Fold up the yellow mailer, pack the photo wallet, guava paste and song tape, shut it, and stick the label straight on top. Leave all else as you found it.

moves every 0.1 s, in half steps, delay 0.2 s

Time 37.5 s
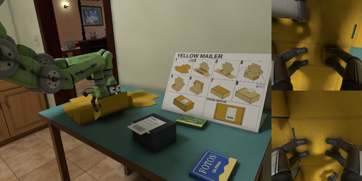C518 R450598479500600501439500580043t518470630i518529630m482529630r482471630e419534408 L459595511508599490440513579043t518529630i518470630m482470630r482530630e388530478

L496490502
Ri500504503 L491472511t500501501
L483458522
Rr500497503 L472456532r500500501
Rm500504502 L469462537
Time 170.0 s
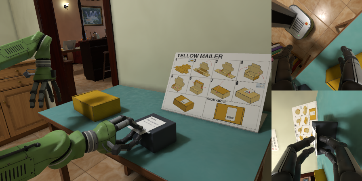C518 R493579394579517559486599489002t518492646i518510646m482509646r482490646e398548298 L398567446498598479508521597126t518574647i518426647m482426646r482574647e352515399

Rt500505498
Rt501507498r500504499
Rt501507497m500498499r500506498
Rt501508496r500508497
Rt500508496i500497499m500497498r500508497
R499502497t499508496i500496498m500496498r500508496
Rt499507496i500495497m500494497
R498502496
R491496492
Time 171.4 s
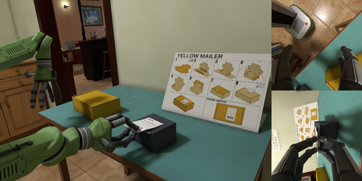C518 R488572390579518559486598489000t518493646i518507646m482507646r482493645e394545292 L398567446498598479508521597126t518574647i518426647m482426646r482574647e352515399

R478444483t501500500
R486460489t500506498i500497498m500497498r500504498
R493478493
hold
Rt499506497i500505502m500504502r500506498
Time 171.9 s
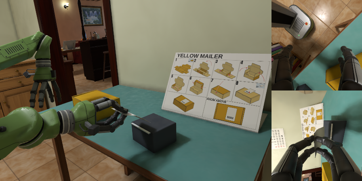C518 R482559385579518559486598489000t519491647i518504645m482504644r482491647e390539285 L398567446498598479508521597126t518574647i518426647m482426646r482574647e352515399

Rt498508495i500507502m500506503r500509497
Rt498509493i500507502m500507503r500511495
Rr500510495
Rt500502498i500497499m500498499r500506497 B501503500
Rt501496504i500491497m500491496r500499500 B506511500
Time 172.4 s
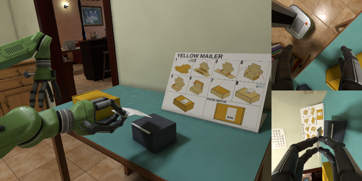C518 R482559385579517559486598489000t517499641i518512647m482513648r482499643e390539285 L398567446498598479508521597126t518574647i518426647m482426646r482574647e352515399

B512522500
B518534500
Rt501497502r500493504 B523543500
Rt502497502r500491505 B526550501
Rr500491505 B528554501
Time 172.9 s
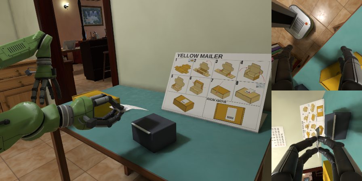C518 R477559403579517559486599490000t518493647i518507646m482507646r482493646e385539300 L392567464498598480508520598126t518574647i518426647m482426646r482574647e348515414

Rt501500500i500495498m500499500r500497502 B529555500
Rt500503498i500494498r500503498 B528552500
Rt498506496r500506497 B525548500
B522541500
Rt498505498m500499499r500505497 B517531500
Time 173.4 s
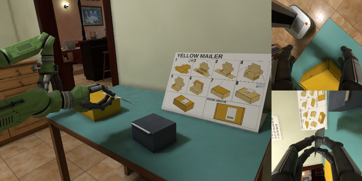C518 R468559432579517559486598489000t519491647i518504645m482505645r482490647e375539331 L383567493498598479508521597126t518574647i518426647m482426646r482574647e337515444

Rt499507497m500497498r500508495 B511520500
Rt500509497m500496498r500509494 B505509500
Rt500511496r500510495
Rt501511496r500511495
Rt501511495i500493497m500497499r500512496
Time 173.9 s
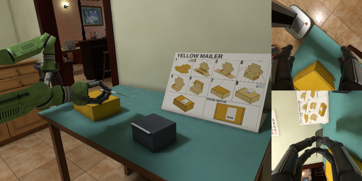C518 R464559441579517559486599489000t518494646i518506646m482506645r482493645e372539341 L380567502498598479508521598126t518574647i518426647m482426646r482574647e334515455

hold
hold
hold
hold
hold
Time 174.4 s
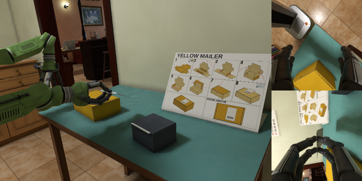C518 R465559442579517559486598489000t519495646i518507646m482508645r482495645e372539341 L380567503498598479508521597126t518574647i518426647m482426646r482574647e334515455

hold
R489498510
R478498526 L502500501
R461498549 L513498506501494498500
R446500565 L528494511504486498500
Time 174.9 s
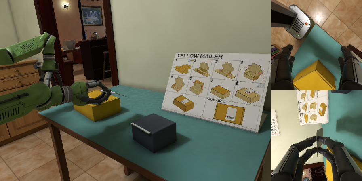C518 R461559446579517559486599489000t519495646i518507646m482508645r482495645e374540341 L381567503498598480508521598126t518574647i518426647m482426646r482574647e335515455

R435498575500502500500 L556490520508474495500
R434498576 L580486528510464492500
R436496577 L588484533511458490500
R435496579 L593484534512456489500
R435500579502500501500 L594484535513456487500
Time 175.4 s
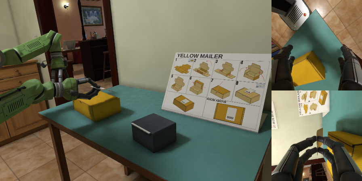C518 R444558467580517558487599490000t519495646i518507646m482508645r482495645e384544352 L400565510508599488479514597126t518574647i518426647m482426646r482574647e343518461

R439508572501500503500 L594482535513456487500
R460528548497500505500 L595484533512456489500
R481546521493500507500 L595488526512456489500
R495544504485500516500 L589506505511464490500
R499532497477498528500 L580524483510474492500
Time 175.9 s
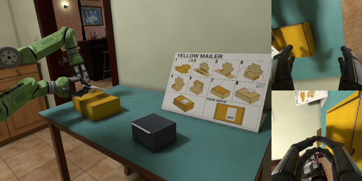C518 R434564480580520557484598488000t519495646i518507646m482508645r482495645e385545367 L423562519517598502446508584126t518574647i518426647m482426646r482574647e357517467

R499518494474498533500 L563540462506486494500
R496510495472500532500 L545546453
R497506498473500530500 L526546460
R496504500477500528500 L512540477
R498502499486500517500 L504532491
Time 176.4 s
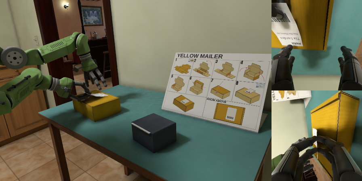C518 R433571480569553549458585467000t519495646i518507646m482508645r482495645e386541372 L439572511520598508437506577126t518574647i518426647m482426646r482574647e363520463

R498500499 L499524497
L493514493498500503500
R498498499 L487510487493500510500
L485510486492500512500i500503501
L484510485492500512500i500504501
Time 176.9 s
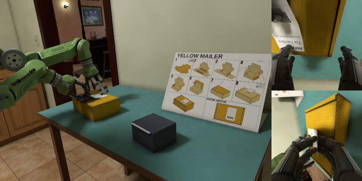C518 R433572479565561545452579462000t519495646i518507646m482508645r482495645e386540374 L439577509518598505436507577126t518574647i518423646m482426646r482574647e364520463

Li500505502
L492506495i500506503
Li500507503
Li500508503
R500498500498500503500t500499500i500494498m500496499r500499500 Li500509503
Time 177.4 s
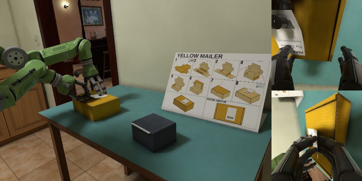C518 R433572479565561545452579462000t519495646i518507646m482508645r482496645e386540374 L437577508514599501436508576126t518574647i518422645m482426646r482574647e365519463

R505494503490500512500i500498499m500499499 Li500509503
R512490508481500521500i500501500m500501500 Li500510504
R508494505475500527500t500500499i500503500m500502500r500500499 Li500510504
R503502502474500529500t500499499i500503500m500502500r500499499 Li500511504
R502504501475500527500t500498500i500503500m500503500r500498500
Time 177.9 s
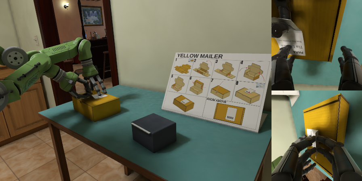C518 R434571480553577535440564451000t519493646i518508646m482509645r482493645e388536382 L437577507514599501436508576126t518574647i518423645m482426646r482574647e365519463

R502504501477500528500t500494500i500506500m500506500r500494500 Li500512505
R500504500476500530500t500490501i500511501m500509501r500490501 Li500512505
R498504499476500530500i500513501m500506501 Li500512505
R497504498478500526500i500510501 Li500513505
R492502495481500521500i500508500
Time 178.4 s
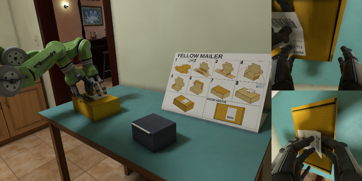C518 R434573480533593518428537441018t519484647i518517646m482517646r482485646e394528395 L437577507514599501436508576126t518574647i518424646m482426646r482574647e365519463

R488498490486500515500i500507501 L494506498502500504500
R485496486492500509500r500499500 Li500513504
R482496484 Li500513504
R482496484 Li500513504
R482492484499500502500i500503501 Li500513504
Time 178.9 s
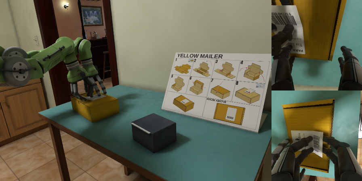C518 R431574478521597508425521438022t519482647i518520647m482518646r482482646e396524399 L437577507514599500436509577126t518574647i518426646m482426646r482574647e365519463

R486490489498500503500i500496500
R493494493i500494499
hold
R500500500 L496508502
Li500512504
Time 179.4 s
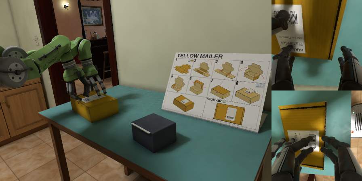C518 R428572475519598507424520438021t519482647i518519647m482518646r482482646e395524398 L437577507514599500436509577126t518574647i518426647m482426646r482574647e365519463

R500500500499500502500t500497500i500502500m500503500r500497500 L496506502
R505502508497500508500t500496500i500503500m500504500r500496500 L493494503
R510502518496500514500 L487482508
R516504527494502520500 L465474528503500502500
R517508530495502523500 L442468549502502501500i500497499
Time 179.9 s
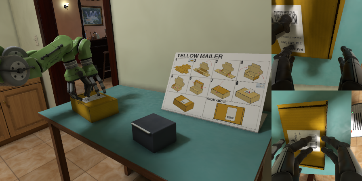C518 R429573478514599505424514437026t519479647i518521646m482521646r482479646e398522401 L436576508513599501436508576124t518574647i518435650m482426646r482574647e364519464

R510518518497500515500 L430466557i500491497
R502526504 L426466559502502501500i500490497
R498528496 L427468558
R497532493e500514500 L434472555499502502500e474480529
R499534494i500500501m500500501 L452482545499502502500
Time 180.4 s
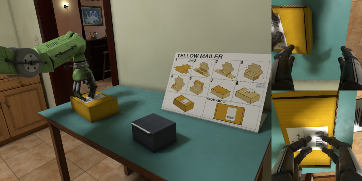C518 R431576482504600503422505437027t519478646i518521645m482521646r482478646e403519408 L416566524513599502437507578126t518574647i518427647m482426646r482574647e356518469

R499528494t500504499i500497500m500497500r500505499 L472490532i500499499
R499512494t500509497i500489497m500489497r500513496 L489496517
R501494491t500515495i500481494m500481494r500520493
R513486480i500483494m500483494r500517494
R520486470t500491503i500510504m500510504r500489504
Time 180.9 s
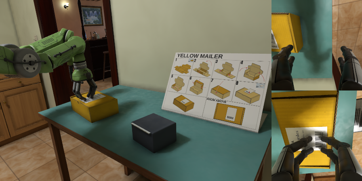C518 R432576482503600502422504437002t519490643i518508642m482508642r482493641e403519408 L411565531513599501438507578126t518574647i518426646m482426646r482574647e353516473

R512506474
R503522488
R500528496
R499532497i500504501m500504501r500497501
R499532497i500505502m500505502r500496501
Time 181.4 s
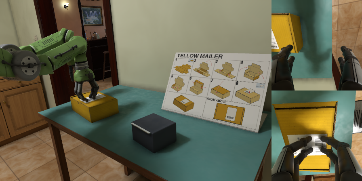C518 R435576478503600504422505437022t519480646i518518645m482518645r482481646e403521405 L411564530513599501438507578126t518574647i518426646m482426646r482574647e353516472

R499528497i500505502m500505502
R498510496t499497502i500506503m500506503r500495502
R501492498t499496502r500494502
R520488513i500507503m500507503r500494502
R536490526t500499500i500504501r500498500
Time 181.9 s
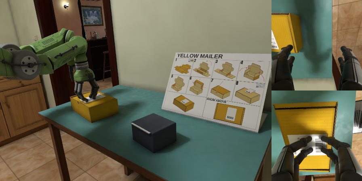C518 R435576478503600502422504437027t518478647i518521647m482521647r482478647e404520405 L411564530512599501438507578126t518574647i518426646m482426646r482574647e353516473

R524506518t500501500i500499500m500500499r500501500 L496496495
R507522504i500497499m500497499
R499530497r500502500
R500536496500500500500t500501499i500496499m500496499r500502499
R500538496
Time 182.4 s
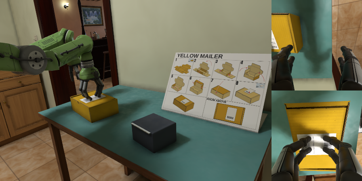C518 R440575482503600503422504437031t518478647i518524647m482525647r482476647e407517410 L411564529513599502438507578126t518574647i518426646m482426646r482574647e353516472

R500532496t501501499i500495500m500495500r500503499
R500514496r500503500
R498496499i500494501m500494501
R488490511
R477492521i500498500e492484516 Le500502500
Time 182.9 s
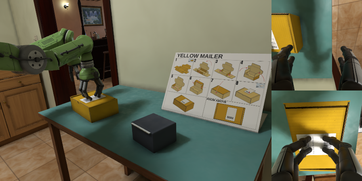C518 R440575483502600502422503437027t519478646i518521646m482522647r482479646e407517411 L411564530512599501438507578126t518574647i518426646m482426646r482574647e353516473

R481506514i500501500m500501500r500499500
R491520503i500502500m500502500
R497528498i500503500m500503500
R498534496m500504501
Rt499500501i500504502r500499501
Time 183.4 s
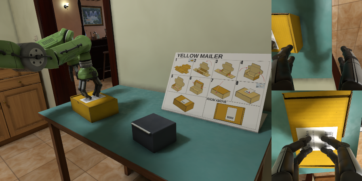C518 R437576486503600503422505437025t519479646i518519645m482519645r482479646e406515413 L411563529513599502438507578126t518574647i518426646m482426646r482574647e353516472

R498530496m500504502
R496512495m500505502
R499496497i500504502r500497501
R518490512t500499501i500505502m500505502r500497501
R534490524i500504502
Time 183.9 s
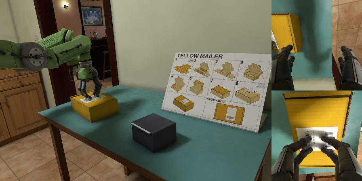C518 R437575487503600502422504437026t518479647i518521646m482521646r482479646e406515413 L411564530512599501438507578126t518574647i518426646m482426646r482574647e353516473

R525506516i500500501m500500501r500500501
R509522504i500498500m500498500r500501500
R500532496t500500499i500497499m500497499
R500538496i500496499
R502538497i500496500m500497500
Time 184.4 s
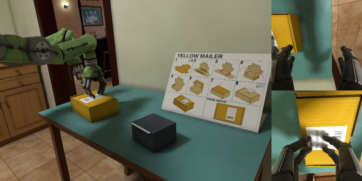C518 R442575491503600503422504437030t518478647i518524646m482524647r482478647e410511419 L410563529513599502438507578126t518574647i518426646m482426646r482574647e353516472

R502534497i500495500m500496500
R500516496r500501500
R503498492i500494500m500495500
R513492480i500495500m500495500
R521492468
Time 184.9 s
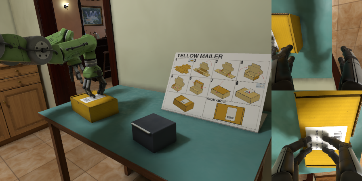C518 R443575490502600502422503437026t518478646i518520646m482521646r482479646e410511418 L411565531512599501438507578126t518574647i518426646m482426646r482574647e353516473

R513506473i500501500m500501500
R501522487i500503500
R499528494i500503501m500503501
R498536496m500503501
R499536494t500500501i500504502m500504502
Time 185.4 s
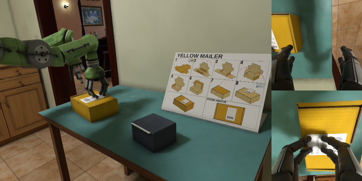C518 R446575487503600504422505437024t518479646i518519645m482519645r482479646e411513415 L411564530513599501438507578126t518574647i518426646m482426646r482574647e353516472

R499532494r500499501
R497514493m500504502
R494494494i500504503m500504502
R479470503t500499501m500505502r500498501
R467448507i500504501m500503501
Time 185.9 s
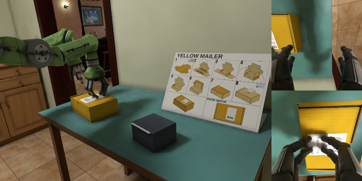C518 R445575487503600502422504437026t518479647i518521647m482521646r482479646e411513415 L411564530512599501438507578126t518574647i518426646m482426646r482574647e353516473

R475438477501500498500i500500499m500499500r500499500
R494442439502500497500i500498499r500501500
R505452415503500495500t500500499m500498499
R509464406503500495500
R508474410502500497500
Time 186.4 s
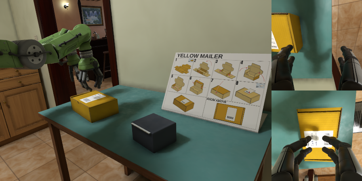C518 R442560475506600506422509438028t518478647i518522647m482522647r482479647e406514406 L411564530513599501438507578126t518574647i518426646m482426646r482574647e353516472

R507482423501500498500
R503492454
hold
R501500498
R500500500498500499500
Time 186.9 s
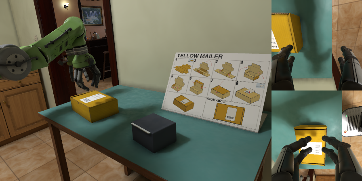C518 R443557462508599507423511438028t518478646i518522647m482522646r482479647e403517393 L411564530512599501438507578126t518574647i518426646m482426646r482574647e353516472

R500500496t500497500i500503500m500503500r500496500
R504496483t500491500i500508500m500509500r500491500
R511492469t500487500i500513500m500514500r500486500
R520490451t500484500i500517500m500517500r500483500
R526488438t500483500i500518499m500518500r500482499
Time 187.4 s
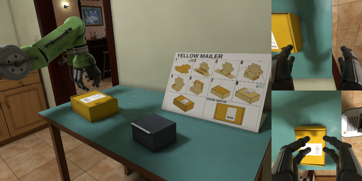C518 R444556460508599507423511438044t518470646i518529647m482529647r482471647e402517391 L411564530513599501438507578126t518574647i518426646m482426646r482574647e353516472

R526486434t500483500i500518499m500518500r500482499
R526486434t500483500i500518500m500518500r500482500
R526484434t500483500i500518500m500518500r500482500
R525486435t500485500i500518500m500518500r500482500
R519488448t500485500i500517500m500516500r500483500
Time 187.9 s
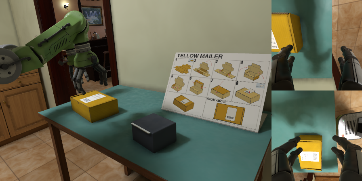C518 R451553442508599507423511438100t518442647i518557647m482558647r482443647e401516380 L411564530512599501438507578126t518574647i518426646m482426646r482574647e353516472

R514492464t500490500e502504489
R507496481e506510499 Le503496502
R503498492m500501500
hold
hold
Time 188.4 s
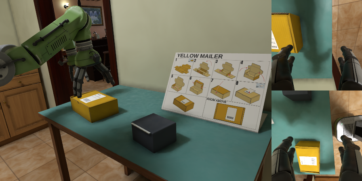C518 R455551434508599507423511438126t518426647i518574647m482574647r482425647e401517377 L411564530513599501438507578126t518574647i518426646m482426646r482574647e353516472

hold
hold
hold
hold
hold
